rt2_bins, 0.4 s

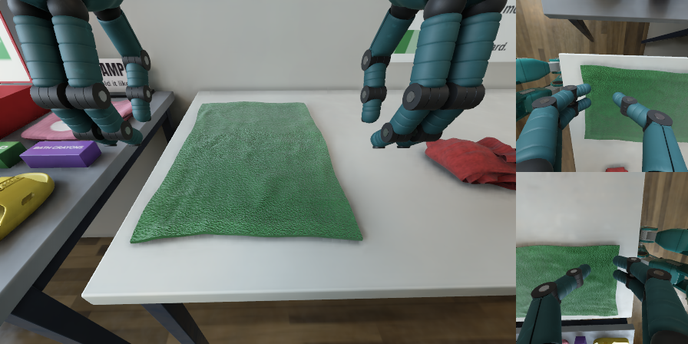R 381 -123 957, 0 -1 -100, -100 -1 0, 31, tips 0 -25 145, 12 24 147, -12 24 147. L 386 129 956, 1 0 -100, 100 0 1, 30, tips 0 24 145, 12 -24 146, -12 -23 146. Base. Head 0 40. Camera 193 0 1048, 77 0 -64, 0 -100 0

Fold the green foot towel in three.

0 124 135 115 128 128 128 191 128 128 128 128 128 128 128 128 128 120 127 115 128 128 128 194 128 128 128 128 128 128 128 128 128 128 128 128 128 128
